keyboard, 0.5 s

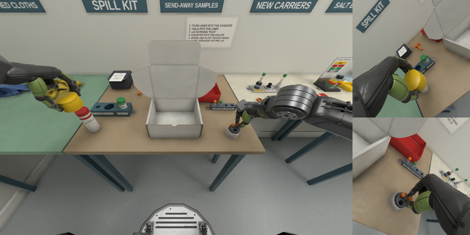R 256 374 326, 0 100 0, 0 0 100, 1, tips 16 35 124, 16 57 126, 7 45 62, -10 43 56, -22 42 51. L -335 229 297, 2 99 10, -16 11 -98, 50, tips 15 -14 124, 24 -80 125, 6 -78 125, -10 -43 56, -22 -42 51. Base. Head 0 46. Camera 1259, 0 72 69, 100 0 0

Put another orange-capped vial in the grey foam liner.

R> d1 f5 x1 L> x15
